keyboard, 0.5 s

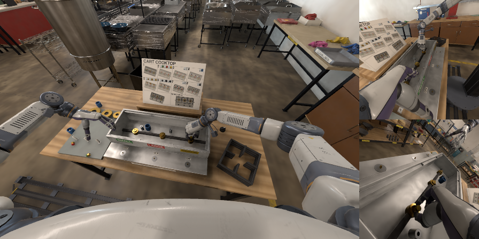R 73 664 376, 0 100 0, -99 0 -10, 5, tips 12 33 123, 17 62 125, 6 44 68, -10 40 59, -22 40 54. L -391 513 316, 24 87 -44, -88 0 -47, 96, tips 15 12 123, 21 -106 124, 4 -106 125, -13 -107 122, -28 -104 102. Base. Head 0 52. Camera 1525, 0 79 62, 100 0 0

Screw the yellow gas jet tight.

R> d1 q42 z6 thumb 0 -3 0 index -2 3 1
